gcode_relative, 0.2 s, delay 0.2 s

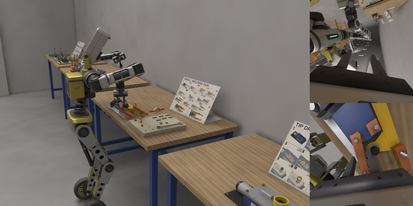R 279 -13 926, 0 0 -100, 98 -21 0, 34. L 354 216 1244, -20 -98 -6, 88 -21 43, 56. Base. Camera -375 -2223 1664, 38 88 -30, 92 -39 0

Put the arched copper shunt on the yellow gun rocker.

T1 G91 G1 X4.9 Y-1.0 Z20.8 A-0.1 B0.0 C-1.0 S34.4
